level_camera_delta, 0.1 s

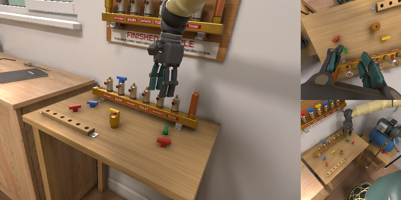R 55 202 561, -6 100 -2, -50 -1 87, 53. Camera 1131, 4 40 91, 100 -9 0

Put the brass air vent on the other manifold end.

R468508501499452501500
